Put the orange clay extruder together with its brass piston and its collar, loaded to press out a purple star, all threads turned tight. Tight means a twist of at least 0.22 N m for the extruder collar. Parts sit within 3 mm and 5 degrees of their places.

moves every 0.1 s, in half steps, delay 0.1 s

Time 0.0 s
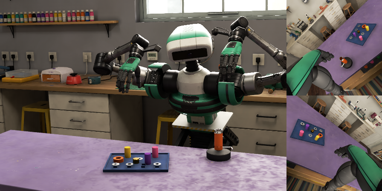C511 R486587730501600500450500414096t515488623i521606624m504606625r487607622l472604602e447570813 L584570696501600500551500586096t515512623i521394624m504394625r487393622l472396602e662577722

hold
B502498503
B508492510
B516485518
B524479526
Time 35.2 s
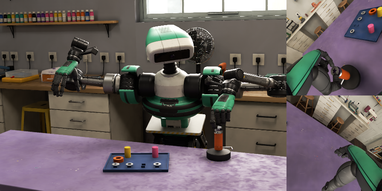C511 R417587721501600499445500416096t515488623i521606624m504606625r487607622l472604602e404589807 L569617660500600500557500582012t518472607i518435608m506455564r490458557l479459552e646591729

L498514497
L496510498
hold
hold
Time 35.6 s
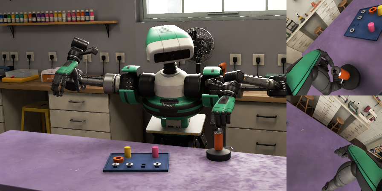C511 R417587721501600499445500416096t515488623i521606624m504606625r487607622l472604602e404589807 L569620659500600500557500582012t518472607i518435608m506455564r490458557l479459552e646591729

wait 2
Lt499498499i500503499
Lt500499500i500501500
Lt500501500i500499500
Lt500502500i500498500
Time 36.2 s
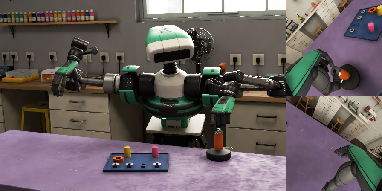C511 R417587721501600499445500416096t515488623i521606624m504606625r487607622l472604602e404589807 L569620659500600500557500582012t518472607i517435608m506455564r490458557l479459552e646591729

Lt500503500i500497500
Lt500504500i500496500
Lt499505501i499495500m500501504r500500502l500501502
Lt499503500m500500506r500500504l500501504
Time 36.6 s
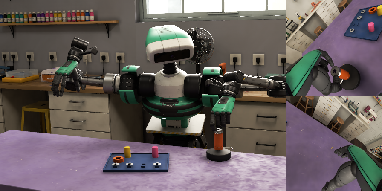C511 R417587721501600499445500416096t515488623i521606624m504606625r487607622l472604602e404589807 L569620659500600500557500582018t518476607i518431608m506455564r490458557l479459552e646591729

Lm500500506r500501503l500501503
Lt500500499m500500506r500502504
L499498498r500502503l500500502
L499492498r500501503
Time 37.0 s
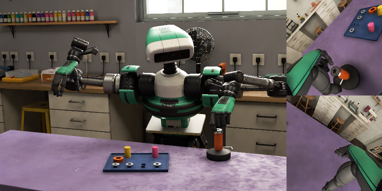C511 R417587721501600499445500416096t515488623i521606624m504606625r487607622l472604602e404589807 L569620659500600500557500582021t517478607i517428608m506456572r491460562l478460556e646591729

L496482498m500500501
L496472498m500500501r500500502l500500502
L496470498
L496476498r500499501
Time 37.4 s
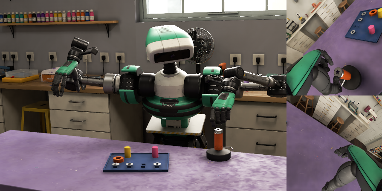C511 R417587721501600499445500416096t515488623i521606624m504606625r487607622l472604602e404589807 L569614659500600500557500582021t517478606i517428608m506456574r491461565l478460558e646590728

L498486497l501501501
hold
L497502500
Lr499500501
hold
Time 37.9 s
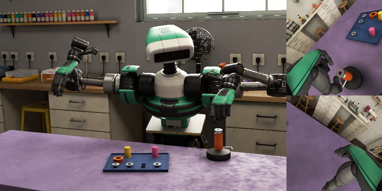C511 R417587721501600499445500416096t515488623i521606624m504606625r487607622l472604602e404589807 L569612659500600500557500582021t517478606i517428608m506456574r491460566l479461559e645589727

hold
L496510498500492500500i500499500
L497520500500484500500
L497524500500478500500
L497526500500476500500
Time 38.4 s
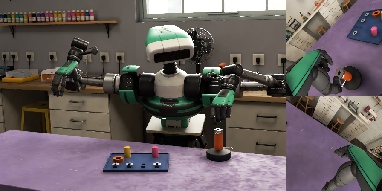C511 R417587721501600499445500416096t515488623i521606624m504606625r487607622l472604602e404589807 L569614659500600500553500585021t517478606i517428608m506456574r490460566l479461559e646590727

L497526500500478500500
L497524500500484500500
L496518498502492499500
L496514498
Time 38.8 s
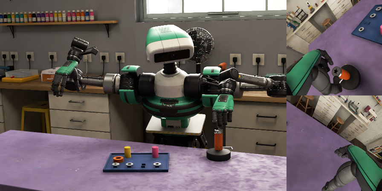C511 R417587721501600499445500416096t515488623i521606624m504606625r487607622l472604602e404589807 L569618659500600500538501592021t517478606i517427608m506456574r490460566l479461559e646591728

hold
hold
hold
hold
Lt500497500i500503500
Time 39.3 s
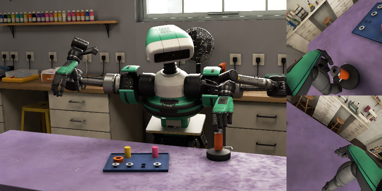C511 R417587721501600499445500416096t515488623i521606624m504606625r487607622l472604602e404589807 L569620659500600500538500593021t517478606i517427608m506456574r490460566l479461559e646591727

Lt501492500i501509500
L497502500t500496500i500501499
Lt500497499i500502498m500500498r500500498l500499498
Lt499503500i500501500m500501500r501500500l500499500
Lt500501500i501505500m500500499r500500499l500500499
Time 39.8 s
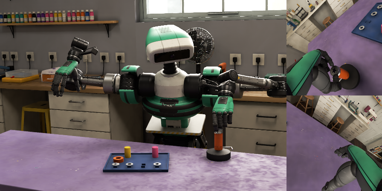C511 R417587721501600499445500416096t515488623i521606624m504606625r487607622l472604602e404589807 L569620660500600500538500593014t517473606i517431607m506456573r490460565l479461559e646591727

Lt500500499i501505500m500500497r500500497l500500498
Li501505499m500500497r500500497
Lt500497499i500504499m500500497r500500497l501499497
Lt500497500i500503499m500500497r500500497l501499498
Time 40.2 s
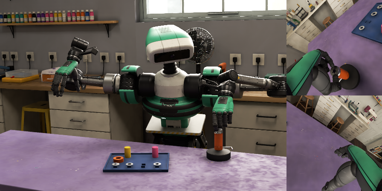C511 R417587721501600499445500416096t515488623i521606624m504606625r487607622l472604602e404589807 L569620660500600500538500593012t517474605i518437607m506457571r490460563l478460557e646591727

L496502498i500503500m500500497l501499498
L496496498t500497500i500503500m500500497r500500497l500500498
L497490495t500497499i500503500m500500497r500499498l500500498
L497480495t500496499i500503500r500499498
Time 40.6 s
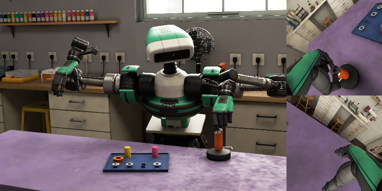C511 R417587721501600499445500416096t515488623i521606624m504606625r487607622l472604602e404589807 L569619660500600500538500593008t517471606i518440606m506457567r490460560l479460554e646591727

L495472496m500499498l500499498
L496476498t500498500i499497501m500499507r500500504l500501503
Lt500499501m500500508
hold
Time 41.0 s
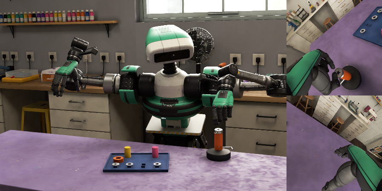C511 R416587721501600499445500416096t515488623i521606624m504606625r487607622l472604602e404589807 L569614660500600500538500593004t517468605i518441607m506456568r490460560l478460554e645590726

Lt501501501i500498501m500501503r500500502l500500502
Lt500507501i499493500m500500502r500500502l500500502
Lt500511501i499489500
Lt499510501r500500502l500500502
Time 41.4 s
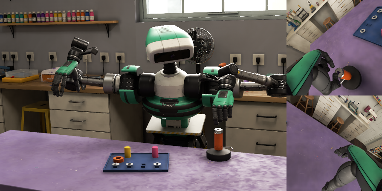C511 R417587721501600499445500416096t515488623i521606624m504606625r487607622l472604602e404589807 L569614660500600500538500593010t517471607i518435608m506457574r490460564l478460557e645590726

Lr500500502
Lt500502499
Lt500500499l501500501
L496506498500492500500
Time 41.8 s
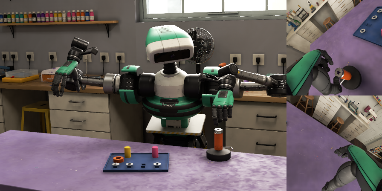C511 R417587721501600499445500416096t515488623i521606624m504606625r487607622l472604602e404589807 L569614660500600500538500593022t517479607i517428608m506456574r490460566l478460559e645590726

L498510497500480500500
L498514497500472500500
L498516497500468500500
L496518498500470500500
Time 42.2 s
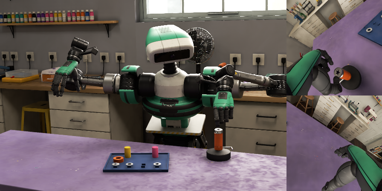C511 R417587721501600499445500416096t515488623i521606624m504606625r487607622l472604602e404589807 L569616659500600500523500597022t517479606i517428608m506456574r490460566l479461559e644589725

L496518498500476500500
L496516498500486497500
L496512498
L497508500500500500500
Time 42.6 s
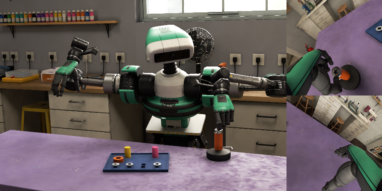C511 R417587721501600499445500416096t515488623i521606624m504606625r487607622l472604602e404589807 L569619659500600500508500600022t517479606i517428608m506456574r490460566l479461559e643589723

L497504500
hold
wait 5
L496502498
L497504495
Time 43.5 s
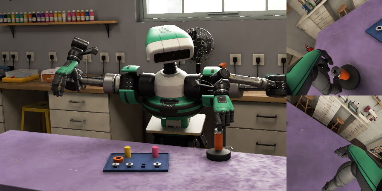C511 R417587721501600499445500416096t515488623i521606624m504606625r487607622l472604602e404589807 L569619659500600500508500600022t517479606i517428608m506456574r490460566l479461559e643590723

L495504493
L495502493
L497502492
hold
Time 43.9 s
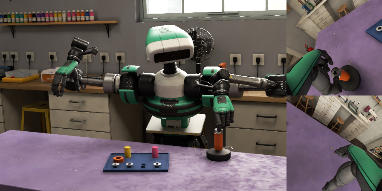C511 R417587721501600499445500416096t515488623i521606624m504606625r487607622l472604602e404589807 L569619658500600500508500600022t517479606i517428608m506456574r490460566l479461559e642590723

L497502495
L495502493
R496504498
L498500497
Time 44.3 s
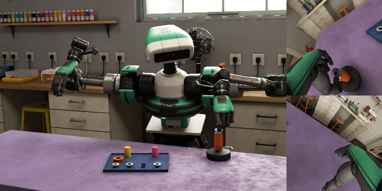C511 R417587721501600499445500416096t515488623i521606624m504606625r487607622l472604602e404589807 L569619658500600500508500600023t517480607i517428608m506456574r490460566l479461559e642590722

L499488498
L498476501
L498470504
L497470502
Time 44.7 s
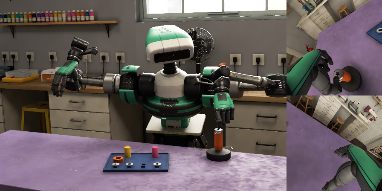C511 R416587721501600499445500416096t515488623i521606624m504606625r487607622l472604602e404589807 L569616658500600500508500600022t517479607i517428608m506456574r490460566l479461559e642589722

L496482501
L497496500
hold
hold
L496514498
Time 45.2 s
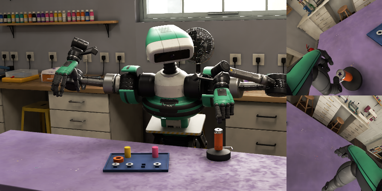C511 R416587721501600499445500416096t515488623i521606624m504606625r487607622l472604602e404589807 L569612659500600500508500600022t517479607i517428608m506456574r490460566l479461559e642588722

L496528498
L497534500
L497532500
L497524500
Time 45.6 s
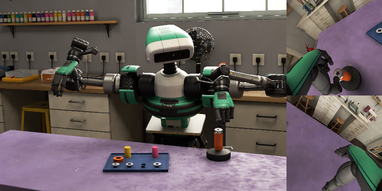C511 R416587721501600499445500416096t515488623i521606624m504606625r487607622l472604602e404589807 L569616659500600500508500600022t517479607i517428608m506456574r490460566l479461559e642589722

L496514498
hold
L497504495
L497504492
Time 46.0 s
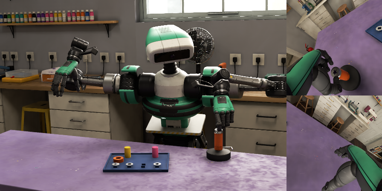C511 R416587721501600499445500416096t515488623i521606624m504606625r487607622l472604602e404589807 L569619659500600500508500600022t517479607i517428608m506456574r490460566l479461559e643590723

hold
L497502495
L497502495
L497502495
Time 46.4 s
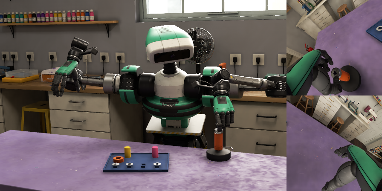C511 R416587721501600499445500416096t515488623i521606624m504606625r487607622l472604602e404589807 L569620658500600500508500600022t517479607i517428608m506456574r490460566l479461559e642590722

hold
hold
hold
L497502500
L497504500
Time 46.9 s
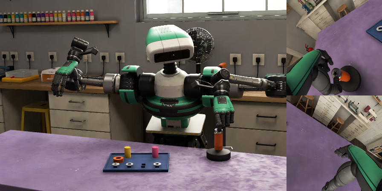C511 R416587721501600499445500416096t515488623i521606624m504606625r487607622l472604602e404589807 L569620658500600500508500600022t517479607i517428608m506456574r490460566l479461559e642590722

Lt500499499
hold
hold
L497504495
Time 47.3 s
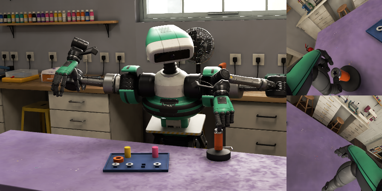C511 R416587721501600499445500416096t515488623i521606624m504606625r487607622l472604602e404589807 L569620658500600500508500600022t517479606i517428608m506456574r490460566l479461559e642590722

hold
L497502495t499499500
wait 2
L498500497
L498494501
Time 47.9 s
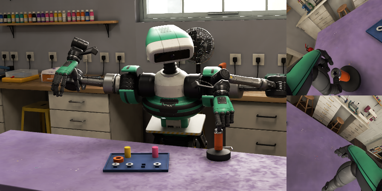C511 R416587721501600499445500416096t515488623i521606624m504606625r487607622l472604602e404589807 L569620658500600500508500600022t516479607i517428608m506456574r490460566l479461559e642590722

L498482501
L496470498
L495464486t501500500
L493466473e498486497
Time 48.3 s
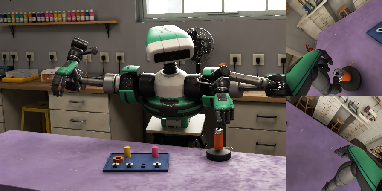C511 R416587721501600499445500416096t515488623i521606624m504606625r487607622l472604602e404589807 L569616658500600500508500600021t516478606i517428608m506456574r490460566l479461559e642589722

L491480460e495486493
L491492453
L493500459
L494500470
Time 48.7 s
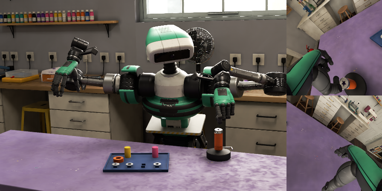C511 R416587721501600499445500416096t515488623i521606624m504606625r487607622l472604602e404589807 L568610651500600500508500600021t517478606i517428608m506456574r490460566l479461559e638586717

L497502485
L497502495
hold
hold
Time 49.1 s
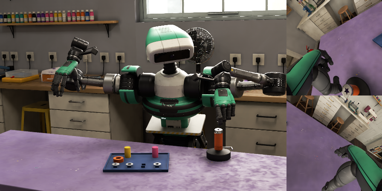C511 R416587721501600499445500416096t515488623i521606624m504606625r487607622l472604602e404589807 L567610647500600500508500600021t517478606i517428608m506456574r490460566l479461559e637586716

hold
Lt500502504i499496506m500500504
Lt501511513i501486514m499495522
Lt501522517i501474516m498471544
Lt501529512i506474510m498446544
Lt500524505i506482503m499448529
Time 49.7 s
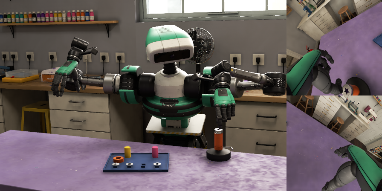C511 R416587721501600499445500416096t515488623i521606624m504606625r487607622l472604602e404589807 L567610647500600500508500600041t518488619i517412622m505452598r490460566l479461559e637586716

Lt498513500i506493500m503462508
Lt497505499i503498500m502483500
hold
hold
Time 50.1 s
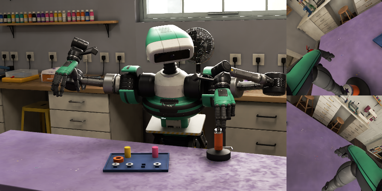C511 R416587721501600499445500416096t515488623i521606624m504606625r487607622l472604602e404589807 L567610647500600500508500600096t516512623i524395624m506396626r490460566l479461559e637586716

L497512500
L498524501
L498524501
L497518500
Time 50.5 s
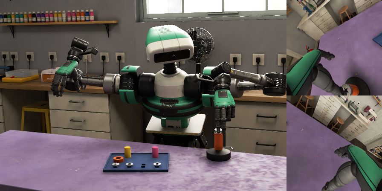C511 R416587721501600499445500416096t515488623i521606624m504606625r487607622l472604602e404589807 L568612647500600500508500600096t515512623i524396625m506394625r490460566l479461559e637586716

L496512498
L496510498
hold
L498504497
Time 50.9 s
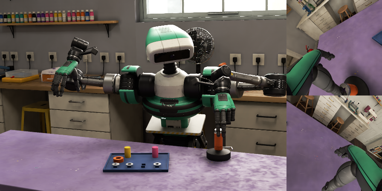C511 R416587721501600499445500416096t515488623i521606624m504606625r487607622l472604602e404589807 L567615647500600500508500600096t515512623i524396625m506394625r490460566l479461559e638587717

L497502495
L497502495
L497502495
L497504495
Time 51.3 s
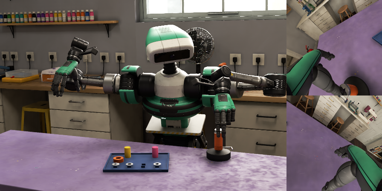C511 R416587721501600499445500416096t515488623i521606624m504606625r487607622l472604602e404589807 L567615647500600500508500600096t515512623i524396625m506394625r490460566l479461559e637587716

hold
L498502497
L499498498
L497494500
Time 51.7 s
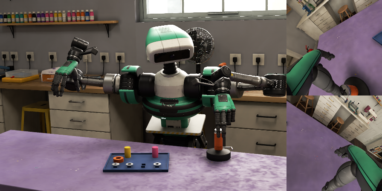C511 R416587721501600499445500416096t515488623i521606624m504606625r487607622l472604602e404589807 L567615647500600500508500600096t515513623i524396625m506394625r490460566l479461559e637587716

L496488498
L496482498
L496478498
L497480500
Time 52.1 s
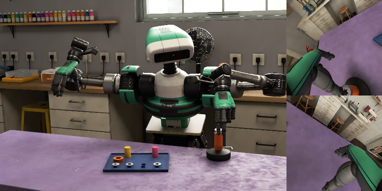C511 R416587721501600499445500416096t515488623i521606624m504606625r487607622l472604602e404589807 L567612647500600500508500600096t515513623i524396625m506394625r490460566l479461559e637587716

L499490498
L498498497
hold
hold
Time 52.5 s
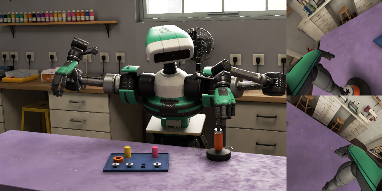C511 R416587721501600499445500416096t515488623i521606624m504606625r487607622l472604602e404589807 L568609647500600500508500600096t515513623i524396625m506394625r490460566l479461559e636586715

L496510501
L495520503
L497526502
L496526501
